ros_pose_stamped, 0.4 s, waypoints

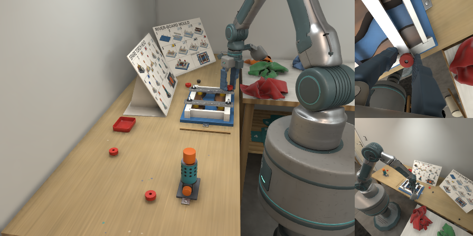R 270 -455 77, 0 0 -100, -75 -66 0, 38. Base. Camera 355 831 598, 12 -87 -48, -99 -13 0
pose: {position: {x: 0.2701, y: -0.4555, z: 0.0774}, orientation: {x: 0.911, y: -0.412, z: 0.002, w: 0.000}}
gripper: {position: 0.0384}
base: {forward: 0.0000, left: 0.0000, turn_left: 0.000}

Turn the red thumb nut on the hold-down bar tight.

pose: {position: {x: 0.2716, y: -0.4574, z: 0.0769}, orientation: {x: 0.948, y: -0.318, z: 0.000, w: 0.000}}
base: {forward: 0.0000, left: 0.0001, turn_left: 0.000}
